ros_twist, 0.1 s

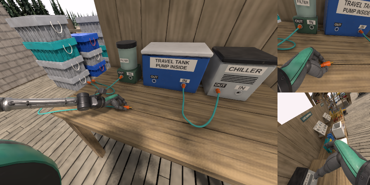R 330 -397 529, 92 -1 -39, -5 -100 -7, 96, tips 15 -12 123, 21 106 124, 4 106 125, -13 107 122, -28 104 102. L 474 255 20, 15 -65 -75, -97 -23 1, 4, tips 17 -34 123, 16 -61 124, 7 -45 63, -10 -42 56, -22 -41 51. Base. Head 20 30. Camera 157 31 423, 72 30 -62, 34 -94 -6

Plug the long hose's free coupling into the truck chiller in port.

right_twist: {linear: {x: 0.000, y: 0.000, z: 0.000}, angular: {x: 0.00, y: 0.00, z: 0.00}}
right_gripper: {position: 0.096}
right_thumb: {thumb_x: 0.000, thumb_y: 0.000, thumb_z: 0.000}
right_index: {index_x: 0.000, index_y: 0.000, index_z: 0.000}
right_middle: {middle_x: 0.000, middle_y: 0.000, middle_z: 0.000}
right_ring: {ring_x: 0.000, ring_y: 0.000, ring_z: 0.000}
right_little: {little_x: 0.000, little_y: 0.000, little_z: 0.000}
left_twist: {linear: {x: 0.002, y: 0.005, z: 0.164}, angular: {x: 0.00, y: 0.00, z: 0.00}}
left_gripper: {position: 0.000}
left_thumb: {thumb_x: -0.008, thumb_y: 0.072, thumb_z: 0.046}
left_index: {index_x: -0.013, index_y: -0.062, index_z: 0.043}
left_middle: {middle_x: 0.000, middle_y: -0.008, middle_z: -0.015}
left_ring: {ring_x: 0.000, ring_y: 0.000, ring_z: 0.000}
left_little: {little_x: 0.000, little_y: 0.000, little_z: 0.000}
cmd_vel: {linear: {x: 0.000, y: 0.000}, angular: {z: 0.00}}
head: {pan: 0.00, tilt: 0.00}
